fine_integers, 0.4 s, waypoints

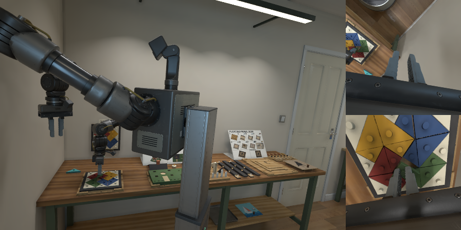R 536 -49 870, 0 0 -100, -69 73 0, 10. L 420 301 1218, 0 0 -100, 29 96 0, 19. Base. Camera -300 767 1434, 39 -91 -14, -91 -41 8
53582,-4915,87034,-11597,29193,-48,1025,42009,30078,121814,-4667,-31038,31,1938,0,0,0

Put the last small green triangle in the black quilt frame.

53537,-4727,85680,-11437,29241,-25,0,41969,29991,121836,-4594,-31073,35,1938,-8,-6,1
